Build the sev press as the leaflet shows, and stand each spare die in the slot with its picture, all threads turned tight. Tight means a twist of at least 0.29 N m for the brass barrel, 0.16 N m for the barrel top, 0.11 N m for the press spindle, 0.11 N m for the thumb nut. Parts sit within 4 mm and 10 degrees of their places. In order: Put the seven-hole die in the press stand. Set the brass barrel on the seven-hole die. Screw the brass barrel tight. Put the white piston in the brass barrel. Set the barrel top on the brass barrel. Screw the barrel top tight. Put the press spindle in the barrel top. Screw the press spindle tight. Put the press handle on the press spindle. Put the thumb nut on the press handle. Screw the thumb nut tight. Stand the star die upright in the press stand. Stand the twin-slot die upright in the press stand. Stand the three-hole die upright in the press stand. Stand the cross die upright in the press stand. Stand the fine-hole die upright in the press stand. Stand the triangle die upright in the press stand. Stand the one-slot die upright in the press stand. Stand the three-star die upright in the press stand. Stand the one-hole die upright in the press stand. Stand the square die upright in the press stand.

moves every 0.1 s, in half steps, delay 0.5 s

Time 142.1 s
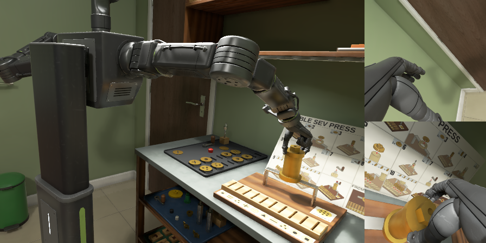C514 R599568447498600500599502516058t513505604i520575605m506576605r492534548l482535544e528498390 L345514612507594533480534408081t513510603i518411604m503410605r489410602l476412586e315518515

hold
Rt500513500i499494500m500494500r500501500
R500498498500494500500t500504500i500498500m500498500r500501500
R500500498500460500500t500499500i500501500m500501500r500499500
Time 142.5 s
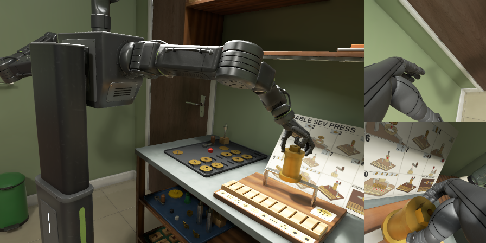C514 R600568447500600500598500479058t513504604i520574605m506575605r492535548l482535543e532499394 L345514612507594533479534408081t513510603i518411604m503410605r489410602l476412586e315518515

R498500498500420500500t500499500i500502500m500502500r500499500
R498500498500390502500t499499500i500502500m500502500
R496498498500378502500t499498500i500503500m500503500e473490468
R498496498502380500500t500495500i500505500m500505500r500500501l500500501
R502496498504386498500t500496500m500505500r500499503
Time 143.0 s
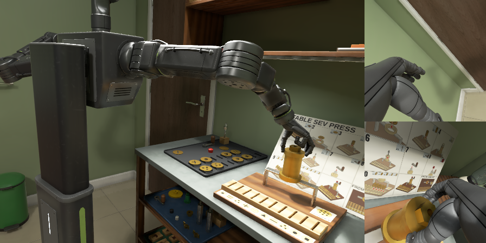C514 R600568447500600500598500481060t514503604i520575605m506575605r492536547l482535543e532499394 L345514612507594533480534408081t513510603i518411604m503410605r489410602l476412586e315518515

R502498498504388498500t500498500m500503500l500498504
R504496502504386498500t499500500i499500500m500499500r500499505l500499503
R502496502504380498500
R500494504506374497500i500499500r500500503l501499503
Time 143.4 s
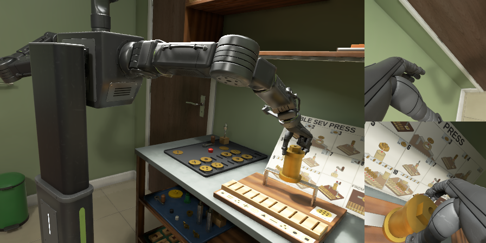C514 R599568447498600498592503539066t513500604i520579605m506579605r492535548l482535543e528497390 L344514612508594533480534408081t513510603i518411604m503410605r489410602l476412586e315518515

R498494504506394499500t500501500r500500503l501499503
R498494504504432500500
hold
R498498500
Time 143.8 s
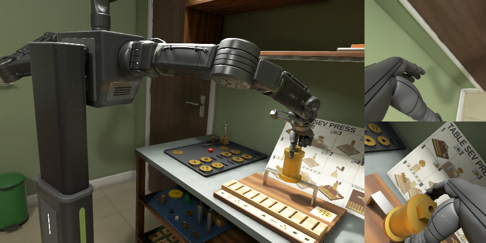C514 R599569446499600498550503587072t513497604i520581605m506582605r492533552l482534547e529499391 L344514612508594533480534408081t513510603i518411604m503410605r489410602l476412586e315517515

hold
hold
hold
hold
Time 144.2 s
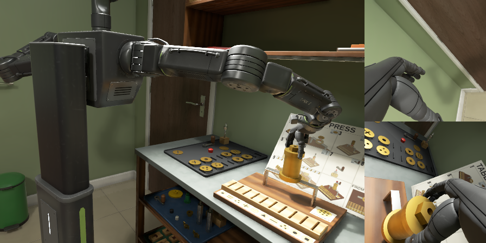C514 R600568446500600500498500600070t513498604i520581605m506581605r492533556l482533550e536501400 L345514612507594533479534408081t513510603i518411604m503410605r489410602l476412586e315517515

Rt500507500i500494500m500495500
hold
Rt500506500i500494500m500495500
Rt500501500i500499500m500495500
Rt500505500i500498500m500499500
Rt500511501i499495501m500497500r500501498l500500499
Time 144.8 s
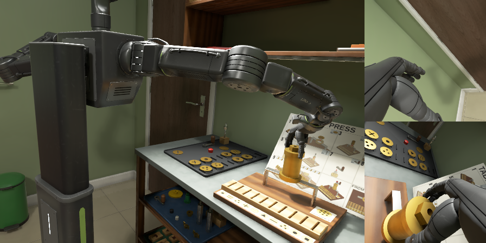C514 R599568447500600500496500600070t513498604i520581605m506581605r492533556l482533550e537502401 L345514612507594533480534408081t513510603i518411604m503410605r489410602l476412586e315517515

Rt501517500i499492501m500494500r500500497l500500498
Rt501518499i499491500m500493499
R500500500500522500500t501517499r500500498l501500498
R500500500500560500500m500492499r500500498l501500498
R500500500500596500500r500500498
R500500498500614498500r499500498l500500498
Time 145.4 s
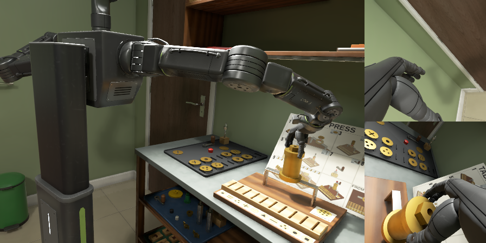C514 R599568446500600500496500600060t513503604i520575605m506576605r492534555l482533550e537502401 L345514612507594533480534408081t513510603i518411604m503410605r489410602l476412586e315517515

R500500500500618498500e457480450
R500500500502614498500r500500498l500500498
R500500502502610498500
R500500502502610498500
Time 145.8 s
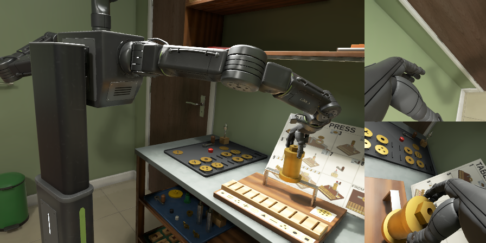C514 R599568446500600499507501600059t513504604i520575605m506575605r492534552l483533547e535501398 L345514612507594533480534408081t513510603i518411604m503410605r489410602l476412586e315517515

R502500502502616496500i499490500r500501498l500501499
R504500500502622496500
R504500500500622496500
R504498500500592496500
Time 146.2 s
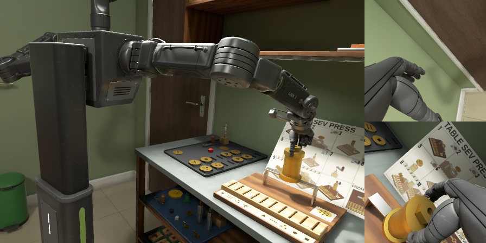C514 R599568446499600498567502574059t513504604i520576605m506576605r492533550l482533545e528498390 L344515612508594533480534408081t513510603i518411604m503410605r489410602l476412586e315517515

R504498500498554498500
Ri499491500r499501499l500501500
hold
hold
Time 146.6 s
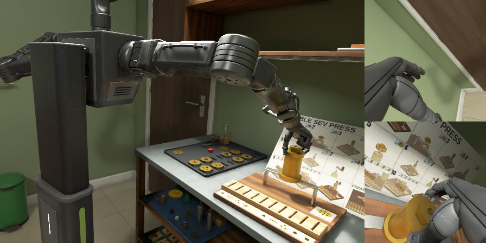C514 R599568447499600500598501519059t512504604i520575605m506576605r492534548l482534543e529497390 L344514612507594533480534408081t513510603i518411604m503410605r489410602l476412586e315517515

Rt503518499i499493500m499494499r500501500
Rt502510500i500496500m500497500
Rt500501500i500499500m500499500r500499500
R500500498500482500500t500499500i500501500m501501500r500499500
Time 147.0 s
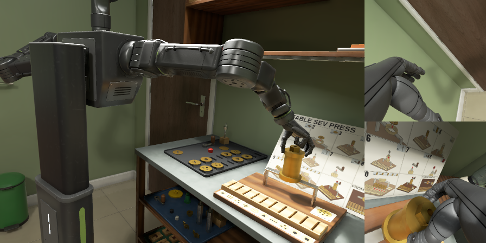C514 R600568447500600500598500479059t512503604i520574605m506575605r492534547l482534543e533499395 L345514612508594533480534408081t513510603i518411604m503410605r489410602l476412586e315517515

R500500498500444500500t500499500i500502500m500502500
R498500498500406500500t500499500i500503500m500503500e470492463
R496500498500386500500t499498500i500503500m500503500
R496498498502380500500t500497500i500505500m500504500r500500502l500499502
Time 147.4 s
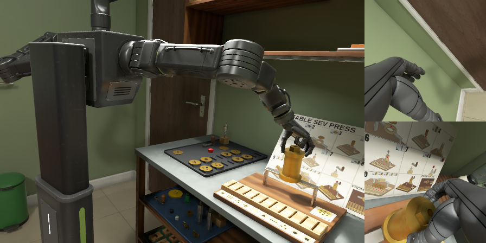C514 R600568447500600500598500478059t512503604i520574605m505575605r491536547l482535543e533499395 L344514612508594533480534408081t513510603i518411604m503410605r489410602l476412586e315517515

R500498498502386500500i500503500r500501504l500499503
R504496498502390498500r500499505
R504498498502390498500r500500502l501499504
R502498500504384498500r500500502
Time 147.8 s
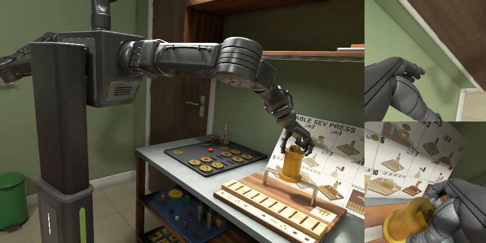C514 R600568447499600499600501503064t512500604i520576605m506577605r492535547l482535543e530498392 L345514612507594533480534408081t513510603i518411604m503410605r489410602l476412586e315517515

R500496502504378500500r500500502l500499503
R500494504506376499500
R501492506506404497500r500500502l500500501
R498494504504444498500
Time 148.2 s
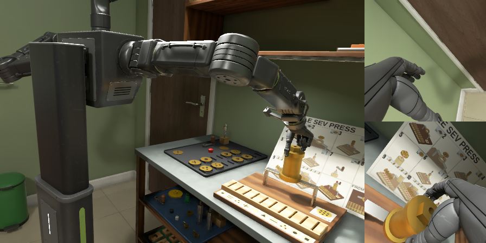C514 R599569446498600498577502564070t512497604i520580605m506581605r492535551l482534546e528497390 L344514612508594533480534408081t513510603i518411604m503410605r489410602l476412586e315517515

Rr500500501
hold
R498498498500498500500
R500500498
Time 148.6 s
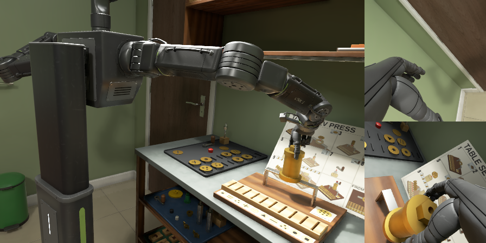C514 R599569446499600498520502598070t512497604i520580605m506581605r492534554l482532549e534501396 L344514612508594533480534408081t513510603i518411604m503410605r489410602l476412586e315517515

hold
hold
Rt500507500i500495500m500495500
hold
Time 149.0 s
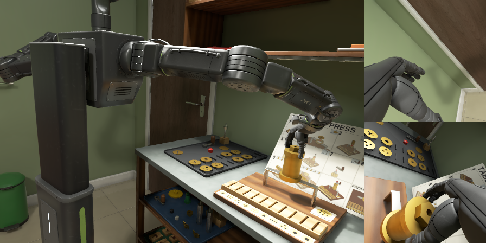C514 R599568447500600500496500600070t512497604i520580605m506581605r492534555l482533550e537502401 L345514612507594533480534408081t513510603i518411604m503410605r489410602l476412586e315517515

Rt500507500i500495500m500495500
Rt500502500i500494500m500495500
R498498500i500499500m500495500
Rt500507501i500498501m500498500
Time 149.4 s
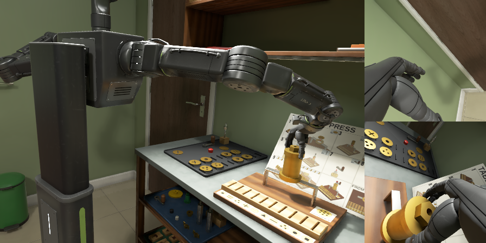C514 R600568447500600500495500600070t512497604i520580605m506581605r492534555l482533550e537502401 L345514612507594533480534408081t513510603i518411604m503410605r489410602l476412586e315517515

Rt501514500i499495500m500497499r500500498l500500499
Rt501520499i499492500m500494499l501500498
R498500500500516500500t501519499m500493499r500500498
R498500500498552500500i499492500r500500498l501501498
R500500500498590500500r500500498l501500498
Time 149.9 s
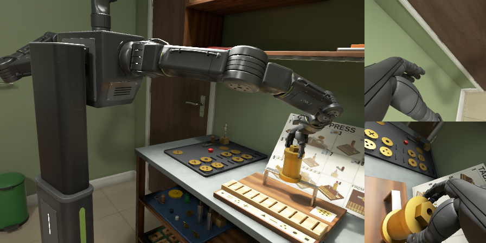C514 R600568447500600500496500600061t512502604i520575605m505575605r492534555l482533550e537502401 L345514612507594533480534408081t513510603i518411604m503410605r489410602l476412586e315517515

R500500500498612500500r500500498l500500498
R500500500500618498500e457480448
R500500500502616498500i499491500m500492500r500500498l500500498
R500500502502610498500
R500500502502610498500
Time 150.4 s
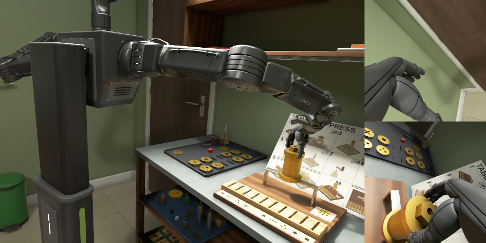C514 R600568446500600500505500600058t512504604i520575605m506575605r492534553l483533548e536501399 L345514612507594533480534408081t513510603i518411604m503410605r489410602l476412586e315517515

R502500502502616498500t502516499r500501498l500501499
R504500502502622496500
R504500500500626496500
R504498500500600496500
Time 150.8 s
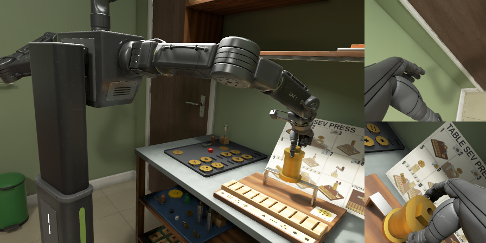C514 R599568446499600498564502576058t512505604i520576605m506576605r492534550l482533546e529498390 L344514612508594533480534408081t513510603i518411604m503410605r489410602l476412586e315517515

hold
R502498500498526498500r499501499l500501499
hold
hold
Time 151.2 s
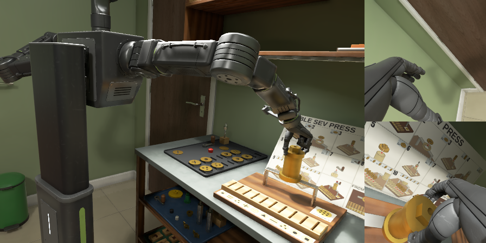C514 R599568447499600500597501522058t512505604i520575605m506576605r492535548l482534544e529497390 L344514612507594533480534408081t513510603i518411604m503410605r489410602l476412586e315517515

hold
Rt502512500i500495500m500495499
R502500498500494502500t500503500i500499500m500499500
R500500498500460502500t500499500i500501500m500501500
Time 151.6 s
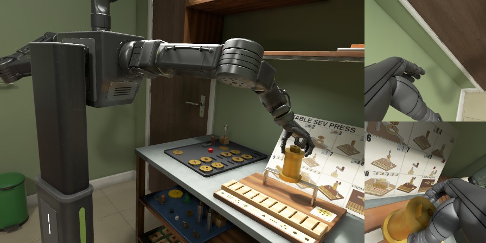C514 R600568447501600500598499480058t512504604i520574605m506575605r492535548l482534544e533499395 L345514612508594533479534408081t513510603i518411604m503410605r489410602l476412586e315517515

R500500500500420502500t500499500i500502500m500502500e475490468
R498500500500392502500t500499500i500503500m500503500
R498500498500382500500t499498500i500503500m500503500
R498498496502384500500t500496500i500504500m500504500r500500501l500500501
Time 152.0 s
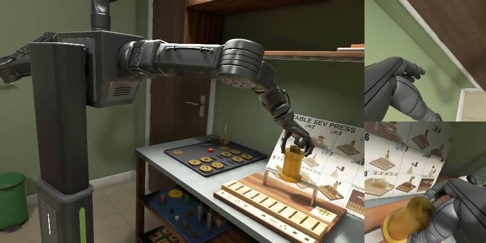C514 R600568447501600499598499479059t512503604i520574605m505575605r491536547l482535543e533499395 L344514612508594533480534408081t513510603i518411604m503410605r489410602l476412586e315517515

R500496496502388498500t500497500r501497503l501498502
R504496498504390498500r500499505l500498504
R504498500504386498500r500499503l500499502
R502496502504380500500r500500502l500500502
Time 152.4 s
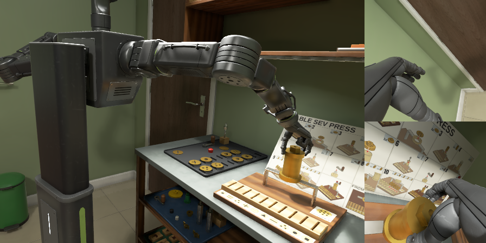C514 R599569447498600499598502522064t512501604i520577605m505578605r491536547l482535543e530497392 L344514612508594533480534408081t513510603i518411604m503410605r489410602l476412586e315517515

R500496504504374500500r500500502
R498494504506390499500l501500501
R498494504506428497500r500500502l500500501
Rr500500502l500500501
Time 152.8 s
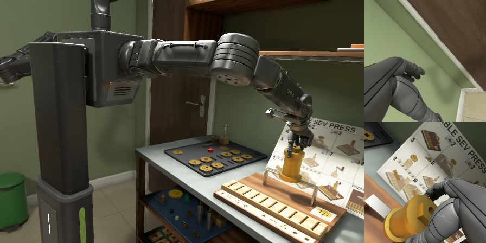C514 R599569446499600498565503576070t512497604i520580605m505581605r492534551l482533546e529497390 L344514612508594533480534408081t513510603i518411604m503410605r489410602l476412586e315517515

Rl500500501
Rr500500502l501500501
Rr500500501l501500501
Rl500500501
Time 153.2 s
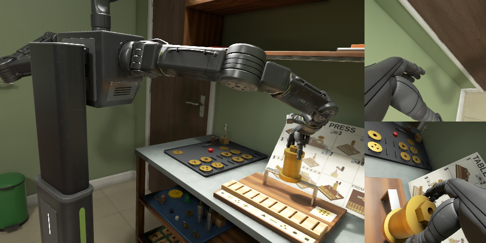C514 R600569446500600499505501600070t512497604i520580605m505581605r492534553l482533547e535501398 L345514612508594533480534408081t513510603i518411604m503410605r489410602l476412586e315517515

Rl500500501
Rt501507501i500495500m500495500
hold
Ri500495500m500495500
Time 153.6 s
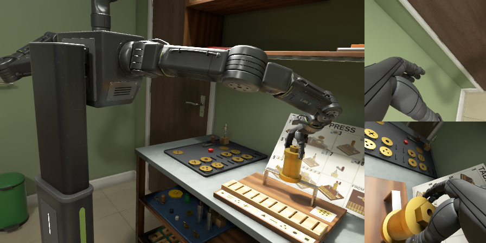C514 R599568447500600500496500600070t512497604i520580605m505581605r492534555l482533549e537502401 L344514612508594533480534408081t513510603i518411604m503410605r489410602l476412586e315517515

Rt500499500i500495500m500495500
Ri500499500m500495500
Rt500504500i500498500m500498500
Rt501512500i499496500m500497499r500500498l500500499
Rt501518500i499493500m500495499l501500498
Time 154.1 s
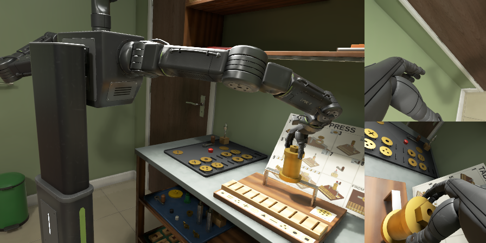C514 R599568447500600500496500600063t512501605i520576605m505577605r492534555l482533550e537502401 L345514612507594533480534408081t513510603i518411604m503410605r489410602l476412586e315517515

R500500498498518500500t501516500m500494499r500500497
R500500500498556500500t501516499i499491500m500492499l501500498
R500500500498592500500r500500498l500500498
R500500498500614500500r500500498l500500498e452482438
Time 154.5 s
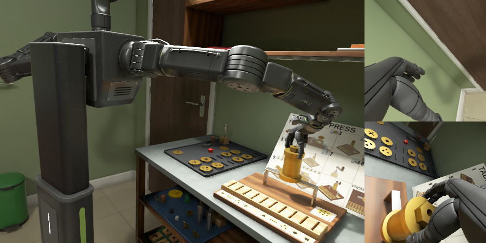C514 R599568447500600500496500600061t512501605i520575605m505575605r492534555l482533550e537502401 L345514612507594533480534408081t513510603i518411604m503410605r489410602l476412586e315517515

R500500498500618498500r500500498l500500498
R500500500502614498500
R500498502502610498500i499490500m500491500r500500498l500501498
R500500502502610498500
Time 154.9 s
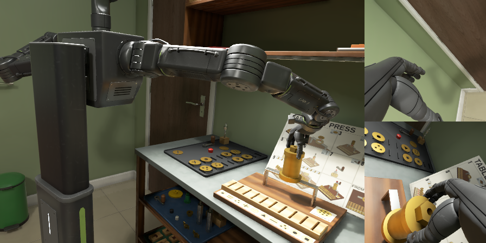C514 R600569447500600499513501599058t513504605i520575605m506575605r492534552l483533547e536501399 L345514612507594533480534408081t513510603i518411604m503410605r489410602l476412586e315517515

R502500502502616498500
R502498500500622496500r500501498l500501499
R502498500500624496500
R502498500498594496500
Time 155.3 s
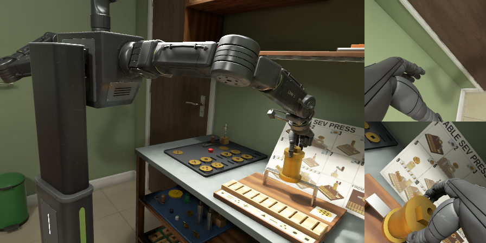C514 R600569446499600498571502570058t513504604i520575605m505575605r492533550l482533545e529497390 L344515612508594533480534408081t513510603i518411604m503410605r489410602l476412586e315518515

R502498500498556496500
Rt502516500r500501499
hold
hold
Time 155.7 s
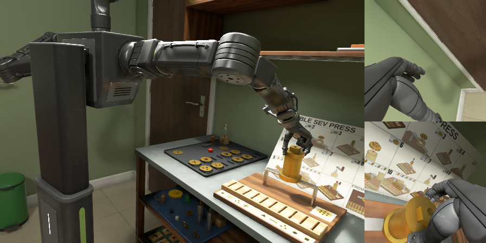C514 R600569447499600500599501512058t512504604i520575605m506575605r492534548l482535543e529496391 L344514612507594533480534408081t513510603i518411604m503410605r489410602l476412586e315518515

hold
hold
hold
R500496500
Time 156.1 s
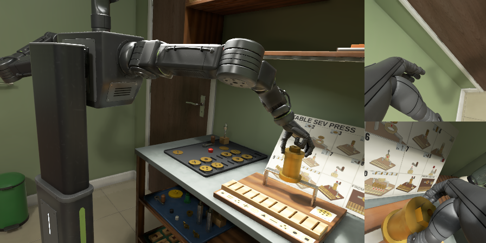C514 R600569447500600500598499479058t511503604i520574605m505574605r492535547l482535543e533498395 L345514612507594533479534408081t513510603i518411604m503410605r489410602l476412586e315518515

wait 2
Rt503515500i500494500m499494499r499501500
R498496500500494500500t501506500i500498500m500498500r500501500
R498498500500460502500t500499500i500501500m500501500r500499500
R498498500500420502500i500501500r500499500e473488466
R496498500502392502500t500499500i500502500m501502500
R496498498502382502500t500498500i500502500m501502500
R498498496502384500500t500496500i500504500m500504500
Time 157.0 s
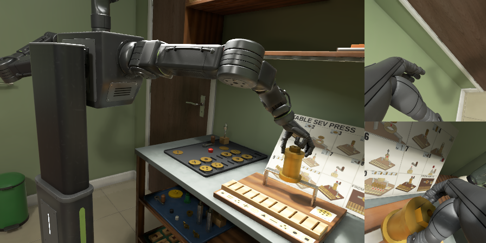C514 R600569447500600499598500479058t512502604i520573605m505574605r492535547l482535543e533499395 L345514612507594533480534408081t513510603i518411604m503410605r489410602l476412586e315518515

R500496498502388498500t500498500i500503500m500503500
R502496498504390498500m500502500
R502496500504386500500i500502500m500502500r500500501l500499502
R500498502504380500500m500501500r500499505l500499503
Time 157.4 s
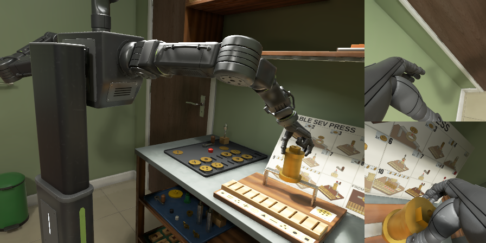C514 R600569447499600499599502513062t512500604i520575605m505576606r492535547l482535543e530497392 L345514612507594533480534408081t513510603i518411604m503410605r489410602l476412586e315518515

R500496504506374499500r500499504l500499502
R500494504506390499500t501500500l501499504
R498494504504428498500r500500502
Rl500499503
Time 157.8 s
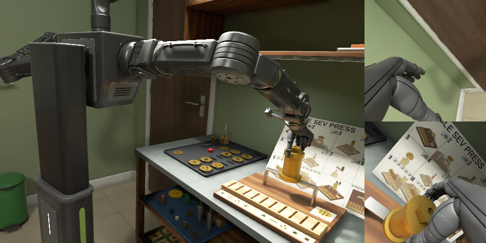C514 R599569446499600498571503571069t512498604i520579605m505580606r492535547l482535543e529496390 L344514612508594533480534408081t513510603i518411604m503410605r489410602l476412586e315518515

Rr500500502
R498498498500498500500r500500502l500500502
hold
Rr500500502
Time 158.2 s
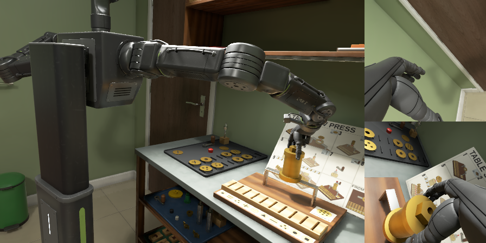C514 R600569446499600499511501599070t512498604i520581605m506581606r492534551l482533546e535501398 L345514612508594533480534408081t513510603i518411604m503410605r489410602l476412586e315518515

Rt500503500i500497500m500498500
Rt500506500i500494500m500496500
Rm500496500
Rt500505500i500495500m500495500
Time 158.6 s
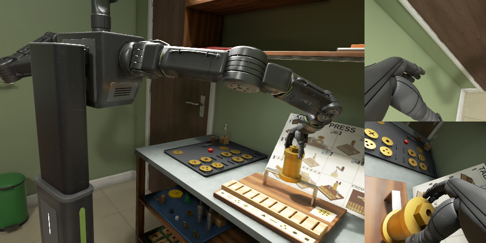C514 R599568447500600500496500600070t513498604i520581605m505581606r492534554l482533549e537502401 L345514612507594533480534408081t513510603i518411604m503410605r489410602l476412586e315518515

Rt500500501i500499500m500495500
Rm500499500
Rt500512500i499494500m500496499r500500499l500500499
Rt501525498i499489500m500491499r500500498l500500498
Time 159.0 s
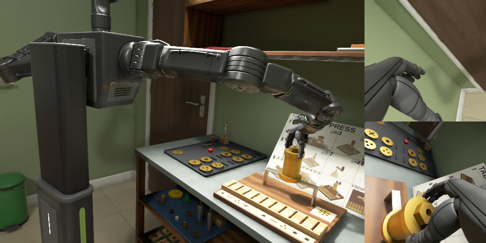C514 R600568447500600500496500600065t513501604i520578605m505579606r492534555l482533550e537502401 L345514612507594533480534408081t513510603i518411604m503410605r489410602l476412586e315518515

R498500498500504500500t502535494i499484499m500486497r500500497l501500498
R498500500500538500500t502533495l501500498
R500502500498578500500i498483499m500485497r500500498l501500498
R498502500498608500500r500500498
